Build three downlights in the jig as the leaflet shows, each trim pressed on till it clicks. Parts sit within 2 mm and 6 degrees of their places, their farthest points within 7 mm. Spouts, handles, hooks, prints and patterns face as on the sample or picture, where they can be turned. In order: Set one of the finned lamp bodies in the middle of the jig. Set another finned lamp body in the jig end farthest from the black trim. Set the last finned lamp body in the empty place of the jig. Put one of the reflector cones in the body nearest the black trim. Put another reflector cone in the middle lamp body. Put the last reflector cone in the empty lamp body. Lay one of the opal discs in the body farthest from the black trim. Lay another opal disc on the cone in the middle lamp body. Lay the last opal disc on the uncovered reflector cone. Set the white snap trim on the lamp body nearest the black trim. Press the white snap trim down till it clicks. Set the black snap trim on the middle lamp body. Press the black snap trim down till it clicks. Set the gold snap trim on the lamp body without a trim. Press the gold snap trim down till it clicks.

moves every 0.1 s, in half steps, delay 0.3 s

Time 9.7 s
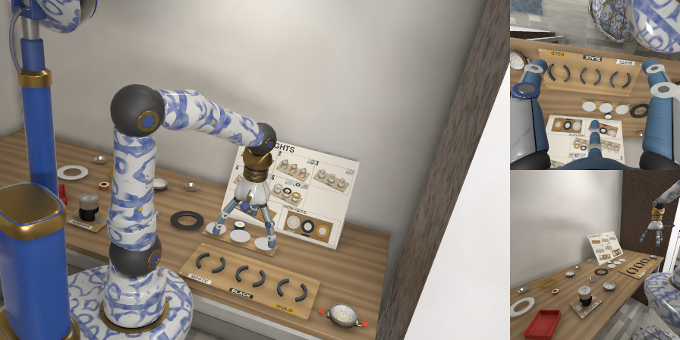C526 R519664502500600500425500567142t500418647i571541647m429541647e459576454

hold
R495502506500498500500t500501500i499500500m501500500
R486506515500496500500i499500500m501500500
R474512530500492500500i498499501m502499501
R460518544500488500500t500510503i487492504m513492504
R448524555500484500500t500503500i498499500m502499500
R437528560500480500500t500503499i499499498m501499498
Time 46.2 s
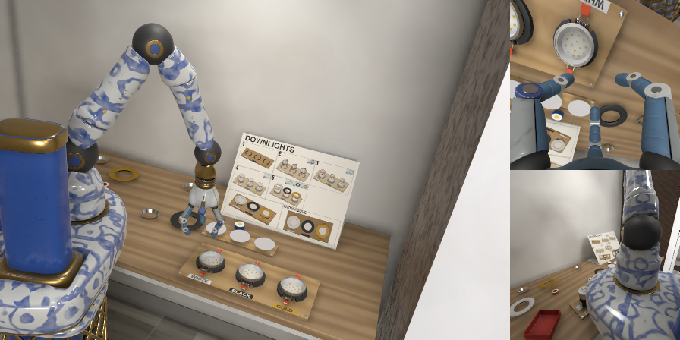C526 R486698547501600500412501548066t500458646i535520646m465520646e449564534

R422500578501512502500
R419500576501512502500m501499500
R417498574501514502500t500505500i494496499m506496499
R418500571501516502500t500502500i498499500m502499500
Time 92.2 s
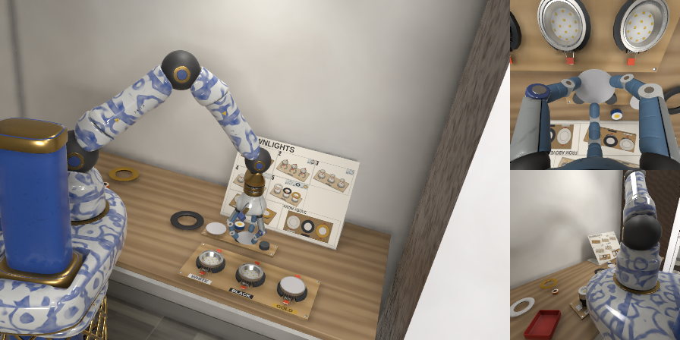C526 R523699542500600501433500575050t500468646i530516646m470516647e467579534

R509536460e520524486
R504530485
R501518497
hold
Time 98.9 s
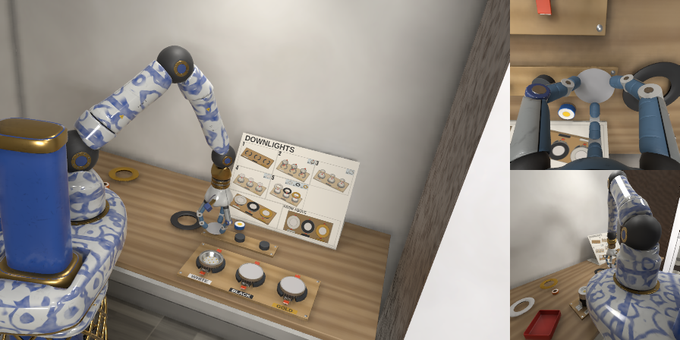C526 R498712574500600500433500575050t500467646i529517647m471516647e459580555

R499466418
R500482401
R501494395
R499502393
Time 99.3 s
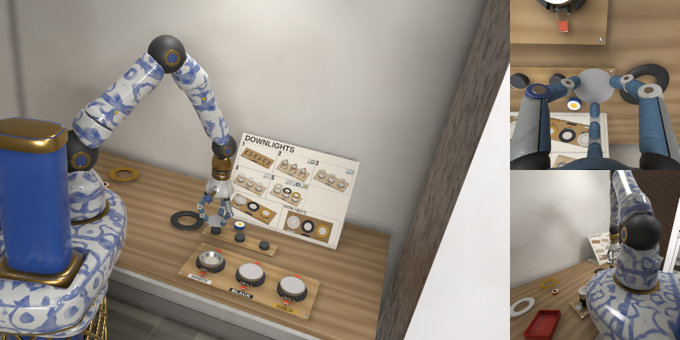C526 R498702567500600500433500575050t500467646i529517647m471516647e454573549

R499510396
R499522413
R500534437
R499534467
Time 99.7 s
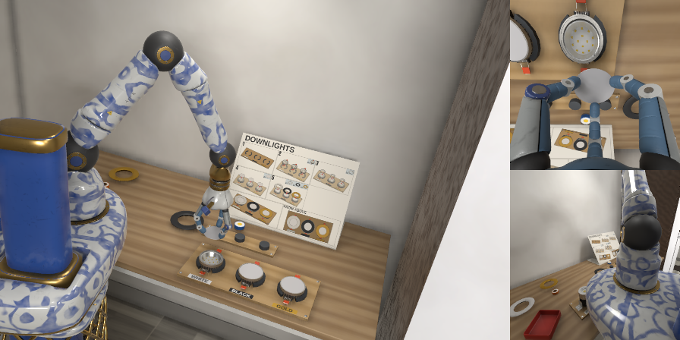C526 R498700545500600500433500575050t500467646i529517647m471516647e455569536

R499528488
R500516500
hold
hold
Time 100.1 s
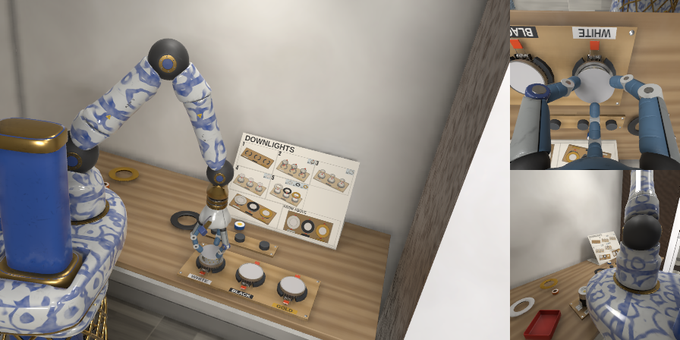C526 R498706531500600500433500575050t500467646i529517647m471516647e460571528

hold
hold
hold
hold
R498506501
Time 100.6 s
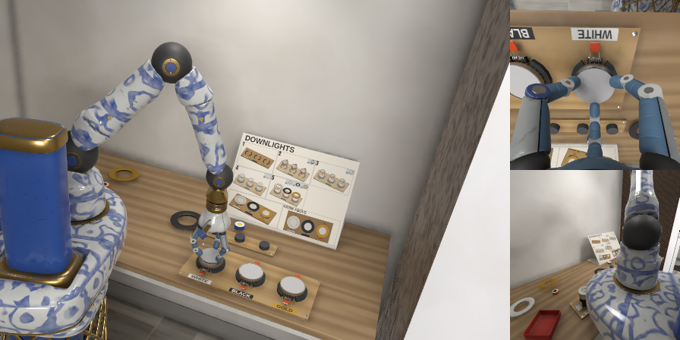C526 R498708531500600500433500575050t500467646i529517647m471516647e462573528

R498512501
R498510501
R500504500m512494496
Rt500505498i492496497m508496497
Rt500498499i499500499m500500499
Rt500494500i504503500m495503500
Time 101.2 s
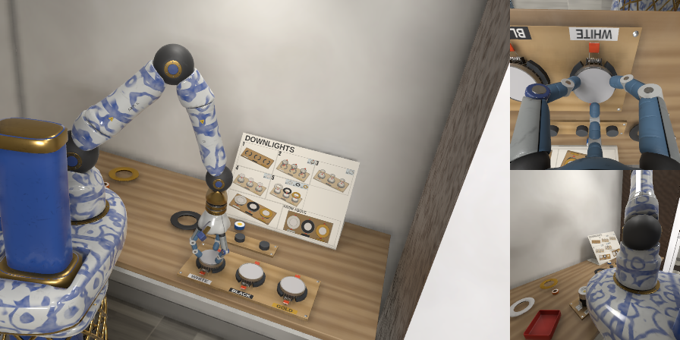C526 R498709531500600500433500575050t500467646i529517647m471516647e463574529

Rt500493500i505503500m494504500
Rt500495501
Rm498502500
hold
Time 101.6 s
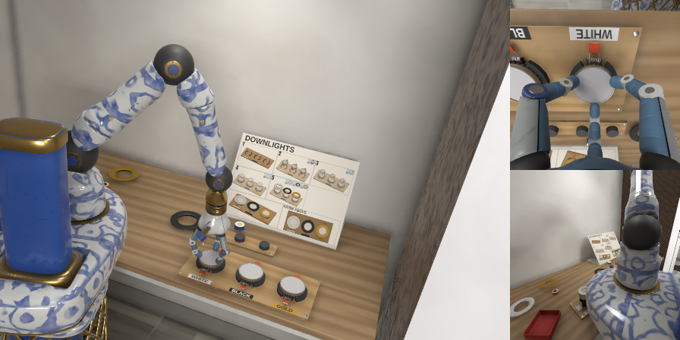C526 R498710531500600500433500575055t500464646i530518646m469517646e463574529

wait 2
R500486500
R500470500t500499500i501501500m499500500
R498448501e460468506
R498430504t500498500i503502500m497501500
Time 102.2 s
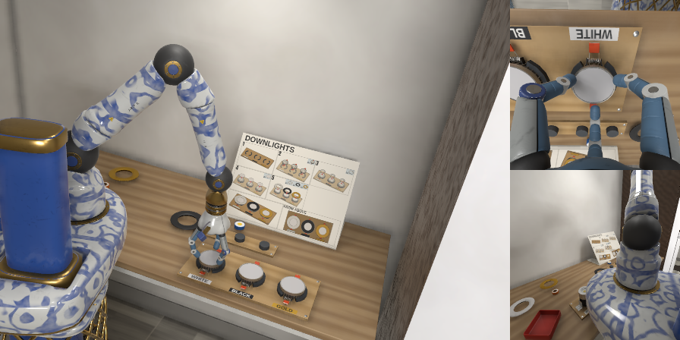C526 R498710531500600500433500575063t500460647i534519646m466520646e463574529

R488418518t500498500
R476420531t500498500m498502500
R459442553t500497500i503501500m498502500
R443466573m498502500
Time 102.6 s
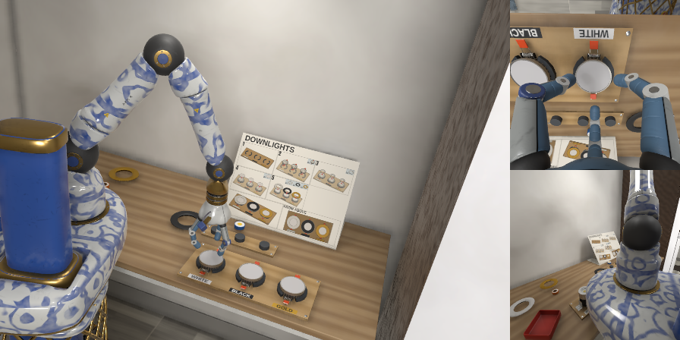C526 R497699532500600500433500575065t500459647i535520646m465520646e455567529

R436486583t500497500i503502500m497502500
R433496585
R430500585t500496500i503502500m496502500
R427500582t500497500m498501500
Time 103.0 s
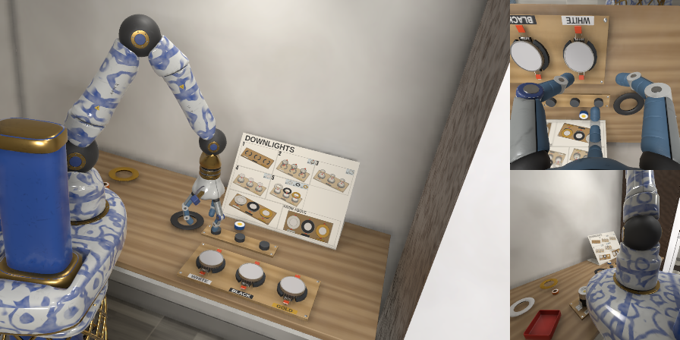C526 R491687540501600500434500575070t500457647i537521646m463522646e441559532

R425500578t500496500i503502500m497502500
R424500577t500498500m498501500
R423498575t500497500i503502500m497502500
R419498573
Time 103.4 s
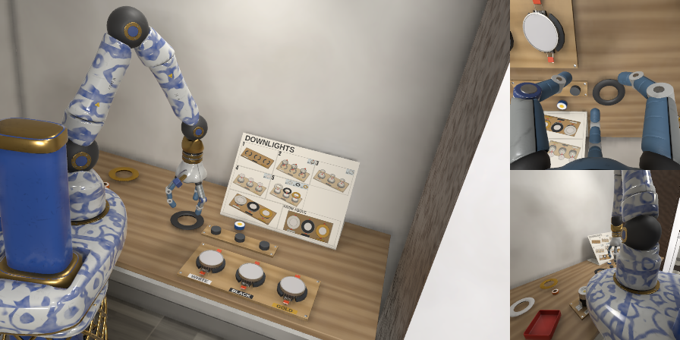C526 R474686560501600499434501575078t500453647i540523646m459524646e432557538

R419500573t500497500i503501500m497501500
R419500573
R418500571t500497500i503501500m497501500
R415500571
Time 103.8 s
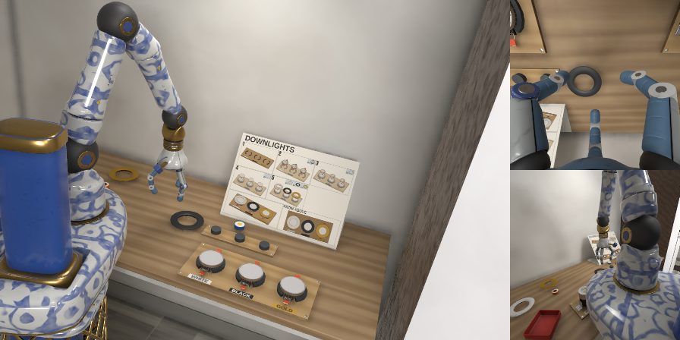C526 R457686576501600499434501575084t500450647i543525646m457525646e425556543

R414500569t500497500i502502500m497502500
R416500568i502502500
R416500568t500498500i502502500m498502500
R413500567t500498500i502501500m498501500
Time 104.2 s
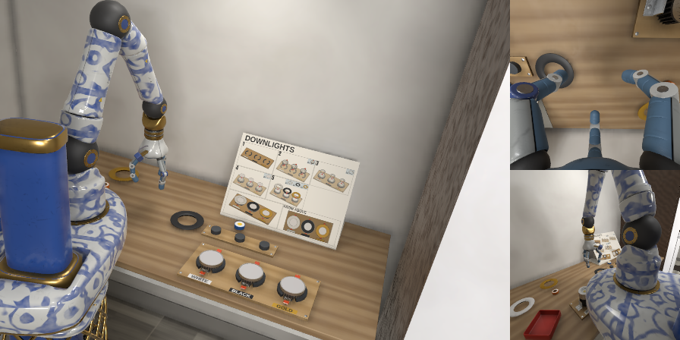C526 R439686592501600499434501575090t500447647i546526646m454526646e419557549

R412502566t500498500i503501500m498501500
R412500566t500498500m498501500
R413500565t500497500i503501500m497501500
R412500563t500498500m498501500
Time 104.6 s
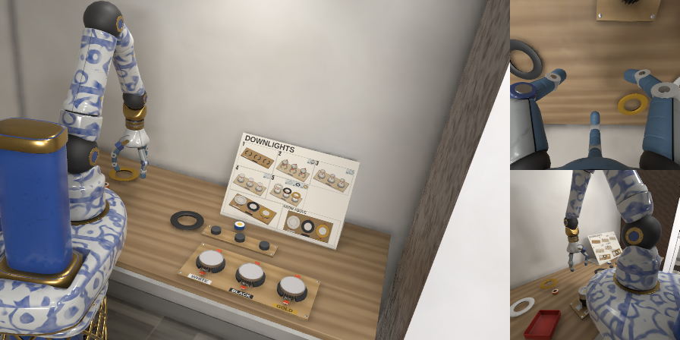C526 R420686606501600499434501575095t500444647i548528646m452528646e413560557

R410500560t500497500i503502500m497502500
R409500558i501501500m499501500
R408502556t500496500i503502500m497502500
R404502554t500499500i501501500m499501500
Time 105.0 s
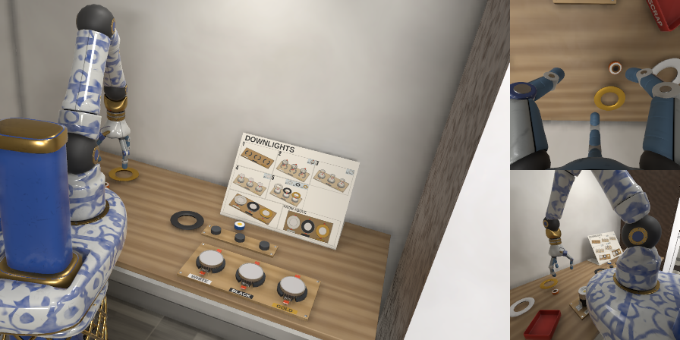C526 R401686620501600499434501575101t500441647i551529646m449529647e405564565

R401500551t500496500i504502500m496502500
R402502548t500499500i501501500m499501500
R406512543t500496500i504502500m496502500
R414528540t500499500i501501500m499501500
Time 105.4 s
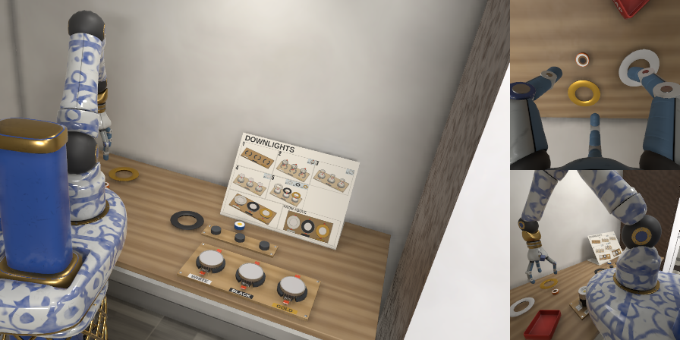C526 R381686632501600499434501575107t500438647i553530646m447531647e396570573

R434554531t500495500i504503500m496502500
R456576521t500499500i501501500m498501500
R478582510t500496500i504502500m496502500
R493576505
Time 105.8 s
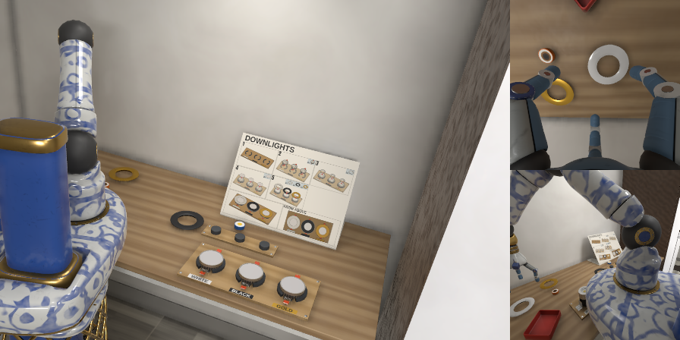C526 R361689641501600499434501575113t500435647i556532646m444532647e386580581

R502556499
R503534498
R502516499
hold
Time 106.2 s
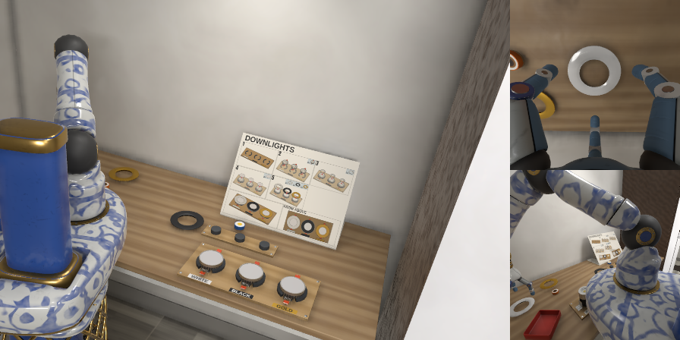C526 R354705644501600499433501575120t500432647i559534647m441534647e381591588

hold
hold
hold
hold
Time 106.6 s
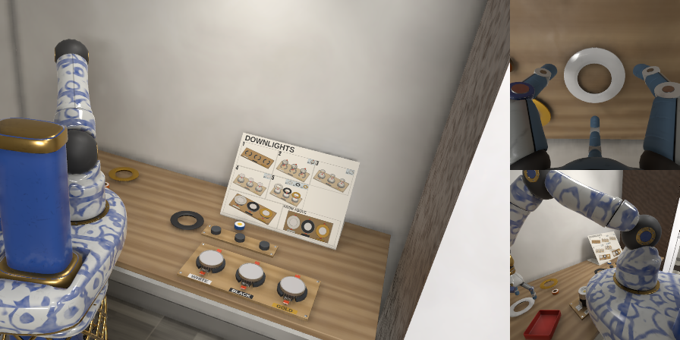C526 R354710644501600500433500575122t500431647i560535647m440534647e380594589

hold
R501510497
R501522497
R499528498
R499528498
R500524500501502502500
R500518500
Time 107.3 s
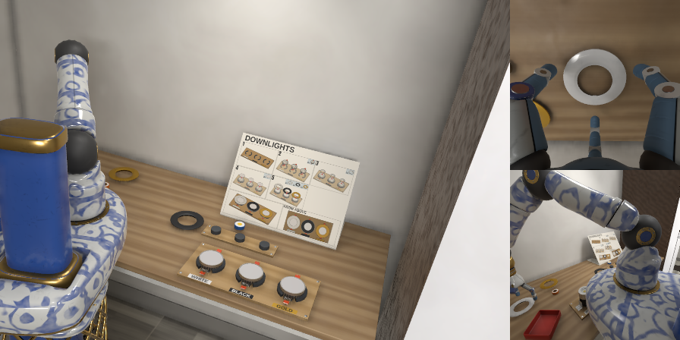C526 R354712644501600500433500575122t500431647i560535647m440534647e380595590

R500510500
hold
hold
Rt500504500i497499500m502499500
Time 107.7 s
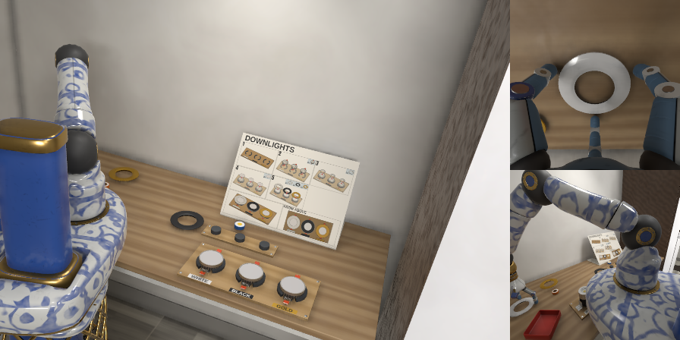C526 R354718644500600500434500575122t500431647i560535647m440534647e379598591

Rt500510500i493496500m507496500
Rt500512500i490494500m510494500
Rt500499500i498499500m501499500
Rt500501500i495497501m504497501
Rt500505500i490494501m509495501
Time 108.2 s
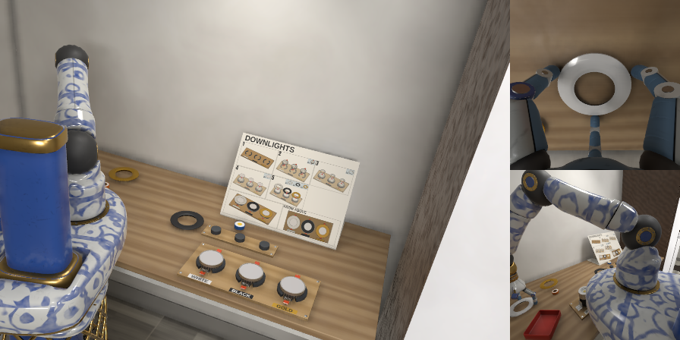C526 R354718644500600500434500575112t500437647i556532647m444532647e379598591

Rt500508500i489493501m511494501
Rt500510500i487493500m513493500
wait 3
R500484500
R500468500
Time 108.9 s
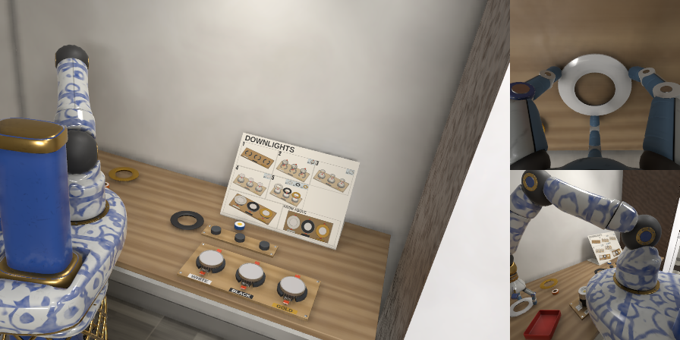C526 R354718644500600500434500575108t500438647i554531647m446531647e379598591

R500442500
R502422499
R506404498
R513398494
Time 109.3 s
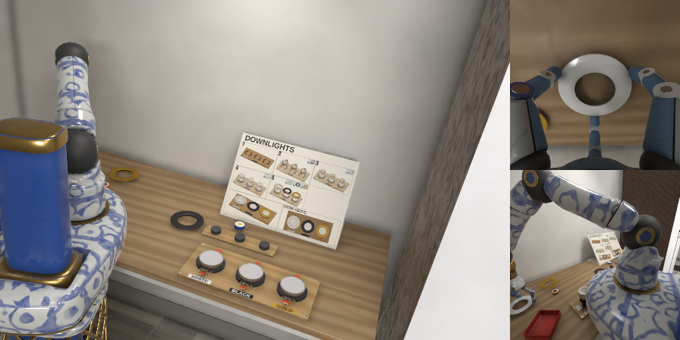C526 R354714644500600500434500575108t500438647i554531647m446531647e380596590

R535410483
R560432474
R583460462
R596482456
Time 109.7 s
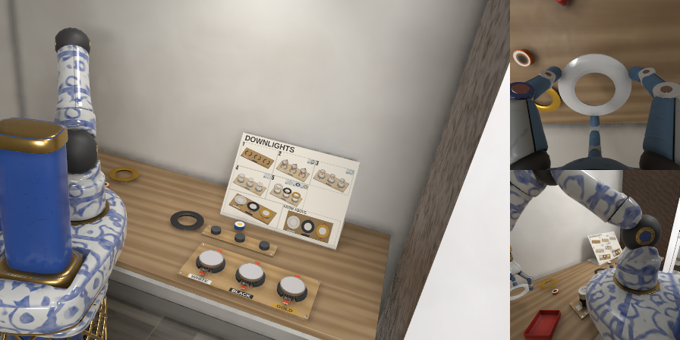C526 R356696643500600501434499575108t500438647i554531647m446531647e383584584

R602494451
R603498448
R599500446
R597500443
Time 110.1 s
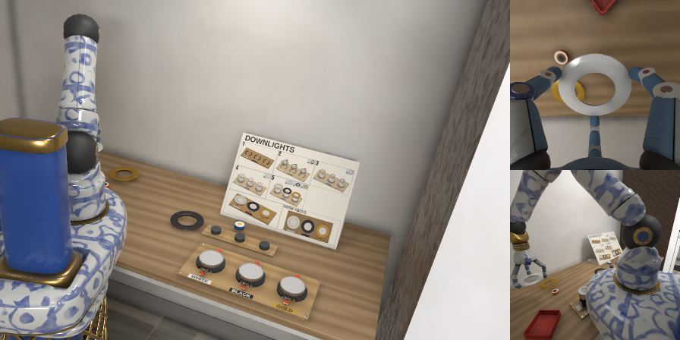C526 R374686635499600501434499575108t500438647i554531647m446531647e393573575

R596500439
R594498435
R594498435
R593498434
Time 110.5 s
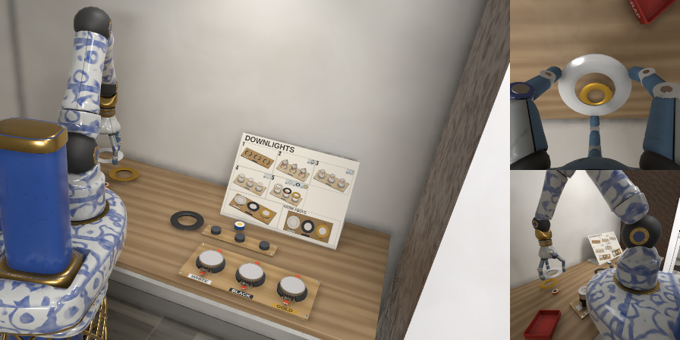C526 R396686623499600501434499575108t500438647i554531647m446531647e403566568

R590500433
R589500432
R590500430
R590498430499500498500
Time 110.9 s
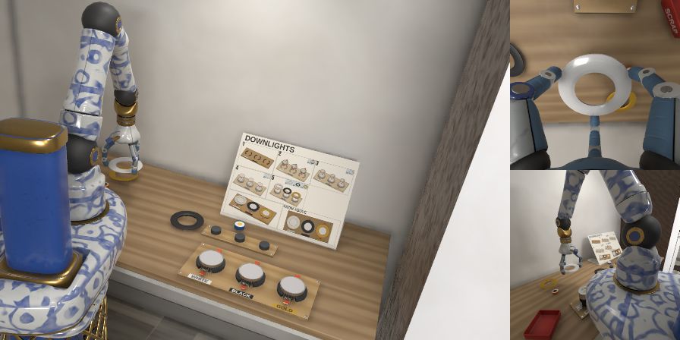C526 R416686609499600501434499575108t500438647i553531647m446531647e412560559

R588498430
R585500429
R587500428
R587500428
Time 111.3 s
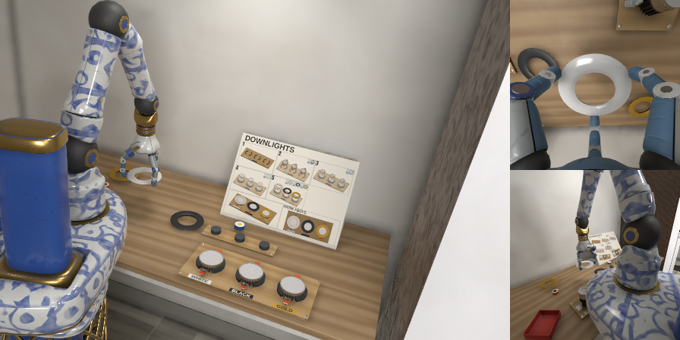C526 R435686594499600501434499575108t500438647i553531647m446531647e418557550

R585500427
R584498425
R583498423
R582500422e527504483
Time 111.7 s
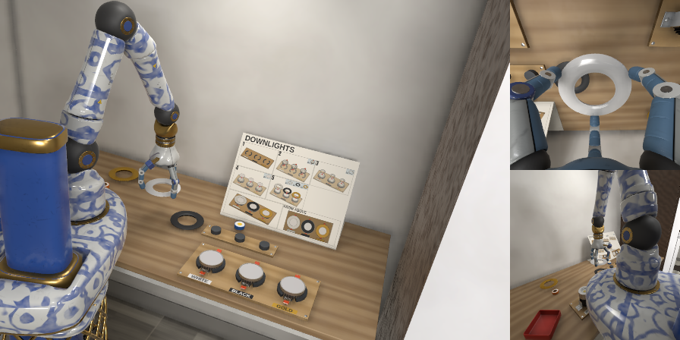C526 R454686579499600501434499575108t500438647i553531647m446531647e425556543

R581500420
R578500419
R575500415
R572502414
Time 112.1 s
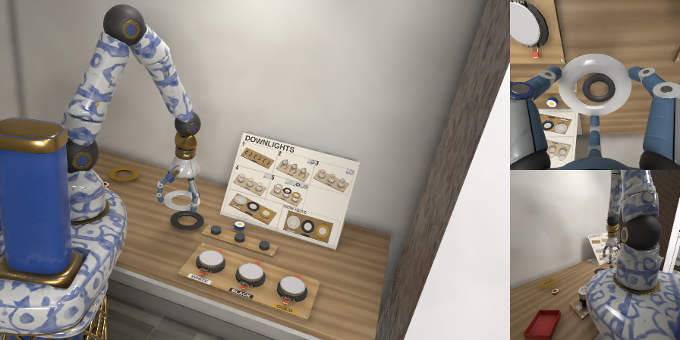C526 R472686562499600501434499575108t500438647i553531647m446531647e431557538

R569508414
R564520417
R551544433
R536568453
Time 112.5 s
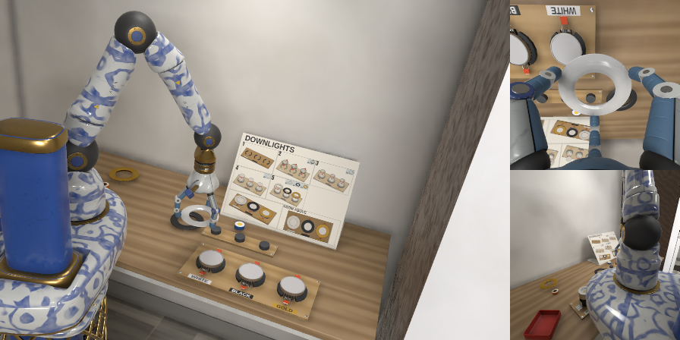C526 R486686546499600501434499575108t500438647i553531647m446531647e439559533

R519580475
R508578490m513494501
R500560500
R499538503
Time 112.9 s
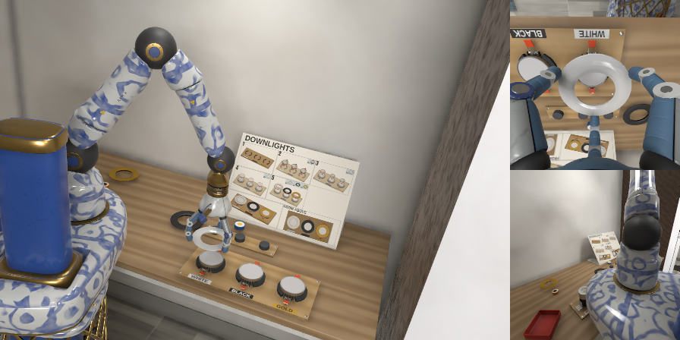C526 R498697531499600501434499575108t500438647i553531647m446531647e452565528

R498518501499500498500
hold
hold
hold
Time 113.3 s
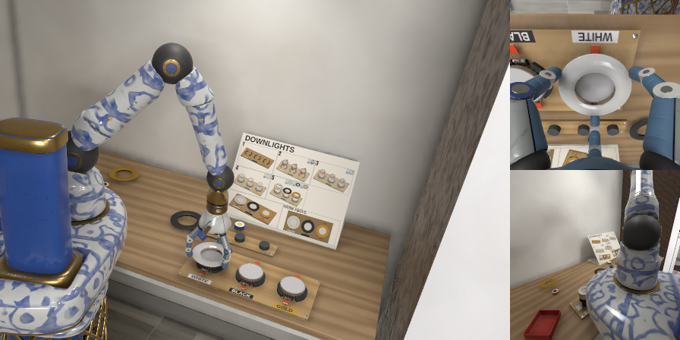C526 R498709530499600500434499575108t500438647i554531647m446531647e462573528

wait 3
R501500502
R502502503
R501504502
R501504502
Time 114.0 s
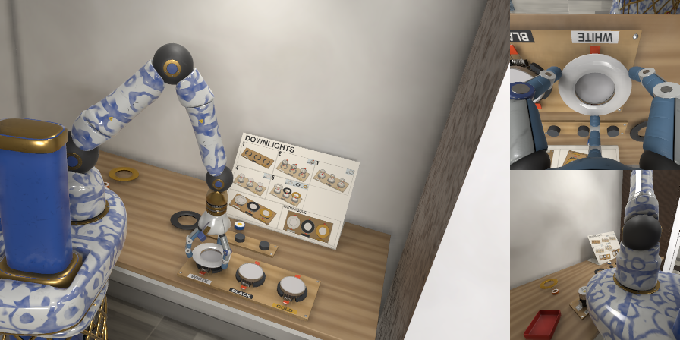C526 R498709530500600500434500575108t500438647i554531647m446531647e462573529

R500504500
R500504500
R500502500
hold
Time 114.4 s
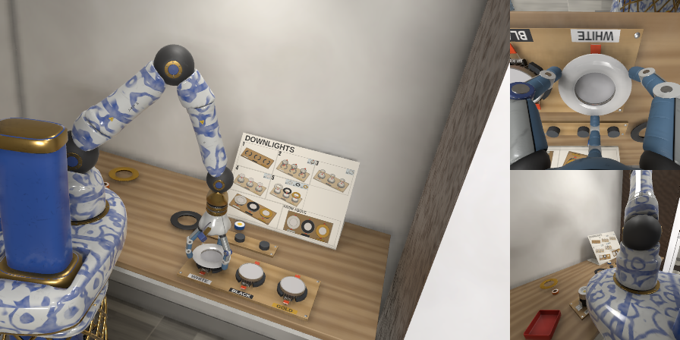C526 R498710530500600500434500575108t500438647i554531647m446531647e463574529

hold
R500502500
R500506500t500507501i491495501m510495501
Rt500502500i497498500m503498500
Rt500499500i501500500m499500500
Rt500499500i501501500m499501500
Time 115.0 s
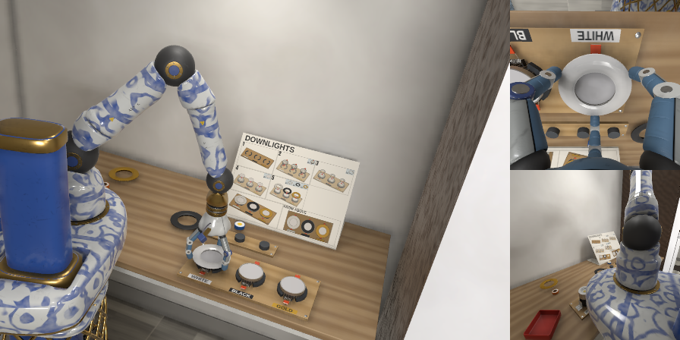C526 R498710531500600500434500575108t500438647i554531647m446531647e464575529

Rt500498500i501501500m498501500
Rt500498500i502501500m498501500
Rt500498500
hold
Rm500501500
hold
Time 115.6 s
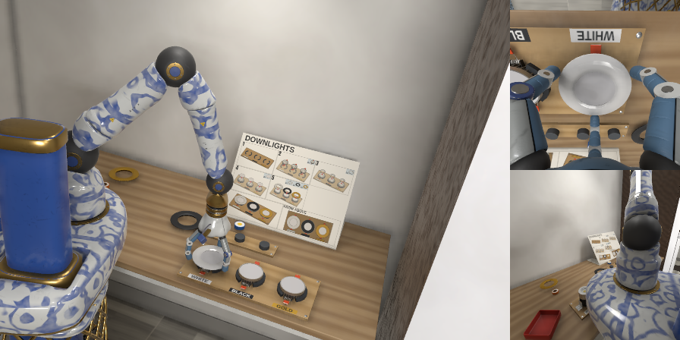C526 R498711531500600500434500575115t500435647i556533647m443533647e464575529

hold
R500498500
hold
R500494500
R500490500
R500486500
R500486500t500503500i497499500m502499500
R500490500t500509500i493496500m507496500
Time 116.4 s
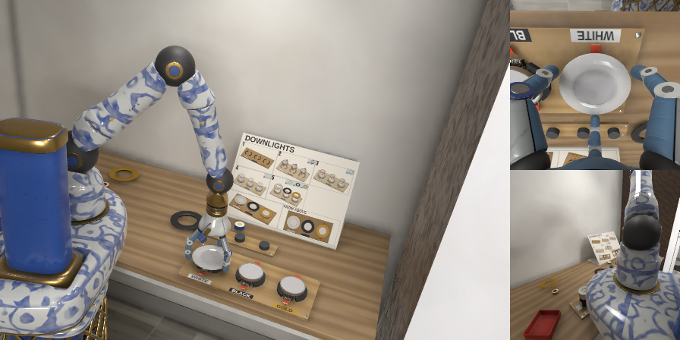C526 R498710531500600500434500575116t500434647i557533647m443533647e464575529

Rt500512500i489494500m510494500
R500498500m510494500
R500498500t500506500i496497500m504497500
Rt500501500i499499500m500499500
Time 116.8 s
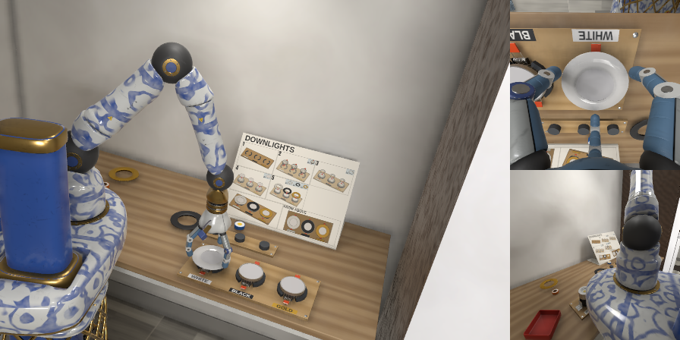C526 R498708531500600500434500575110t500437647i554532646m445532647e462573529

R500498500t500496500i494497500m505497500
Rt500496500i498499500m502499500
Rt500502500
Rt500505500i497498500m504498500
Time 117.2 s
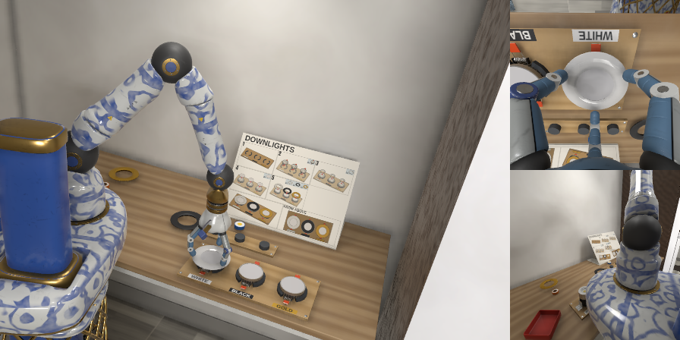C526 R498708530500600500434500575092t500447647i547527646m453527647e462573529

R500502500t500502500i501501500m499500500
Rt500501500
Ri502501500m498501500
hold
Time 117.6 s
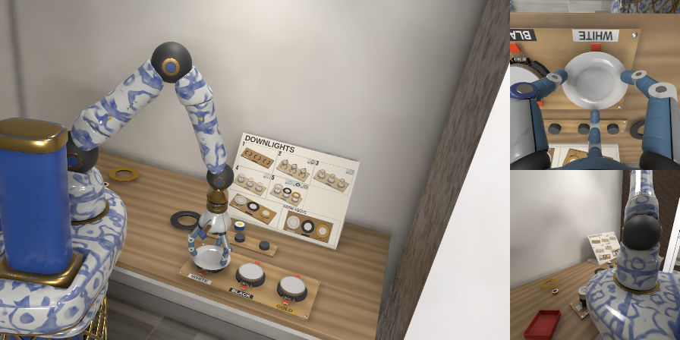C526 R498708530500600500434500575086t500447647i543525647m457525647e462573529

hold
R498506501
R498514501
R500518500
R500518500
R500522500t500501500
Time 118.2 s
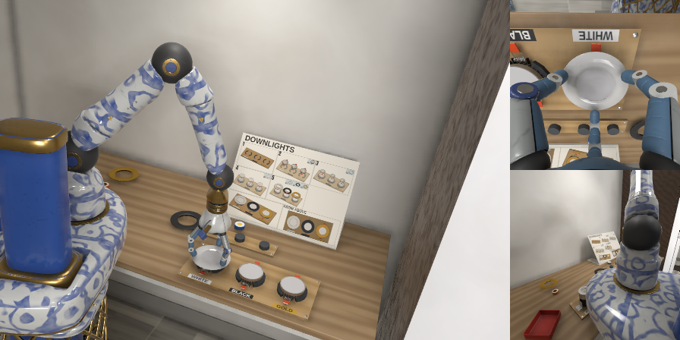C526 R498708531500600500434500575088t500447647i544526647m455526647e462573529

R500522500
R500522500
Ri500500502
Rm500500502
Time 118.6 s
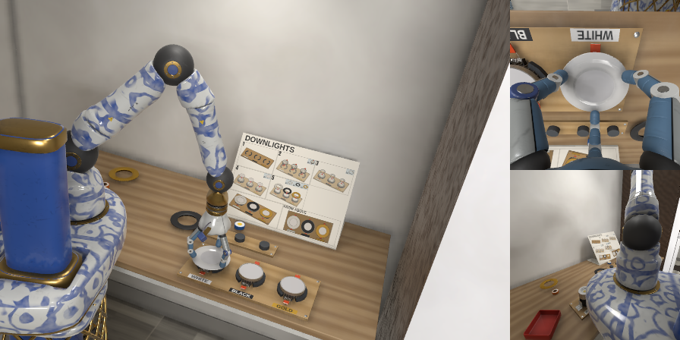C526 R498710531500600501434499575088t500447647i545526645m455526646e463574528

hold
R500520500i500500503
R500510500
R499494503t500499499i503501502m498501502
R495470511498506497500i503501502m497502502
R490448521498510497500t500497500i503502500m497502500
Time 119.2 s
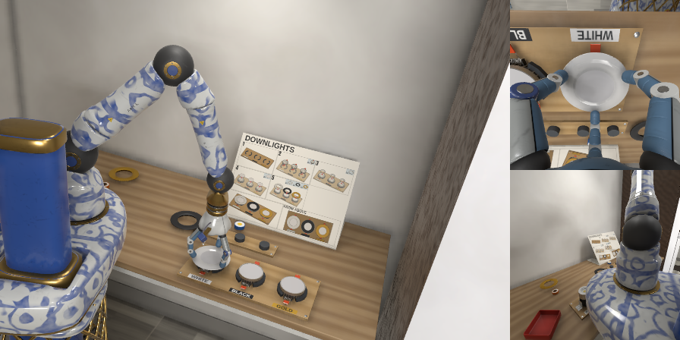C526 R498710531499600501434499575088t500448647i545526646m455526646e463574528

R477448545499512498500t500496500i503502499m497501499
R468462570500514500500t500495501i503502499m497501499
R461480588500514500500t500496500i503502499m497502499
R457492596500512500500
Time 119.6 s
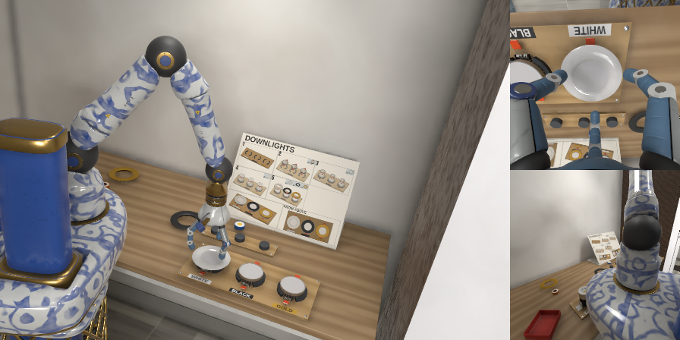C526 R497702534500600500438500578094t500446646i548528648m452528648e458570530

R455498597501512502500t500496500i504502500m496502500
R455500597501512502500t500498500i502501500m498501500
R455500597500512500500t500495500i504502500m496502500
R455502597500512500500t500499500i501501500m499501500
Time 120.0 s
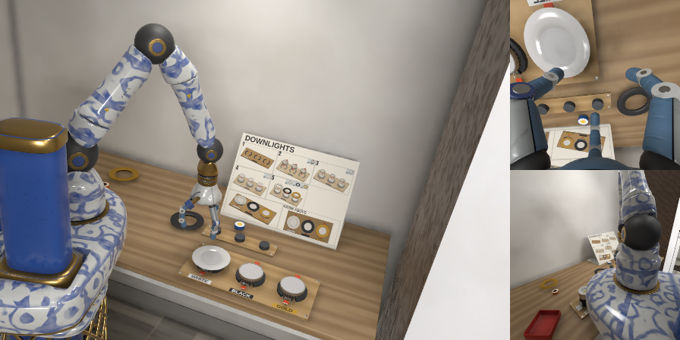C526 R489698550501600500445501583101t500441646i551529647m449529647e449566540

R457510593501514502500t500495500i505503500m495503500e470512559
R460520586501514502500t500499500i502501500m498501500
R471536566502512499500t500494500i505503500m495503500
R481546542502510499500t500498500i501501500m499501500
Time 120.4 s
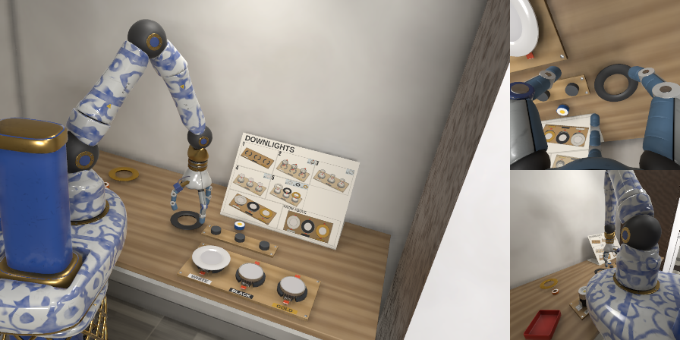C526 R478699574500600499454501589109t500437647i554531647m446531647e442566552

R492542520501508502500t500496500i504502500m496502500
R497530507
R500516500502502499500t500498500
hold
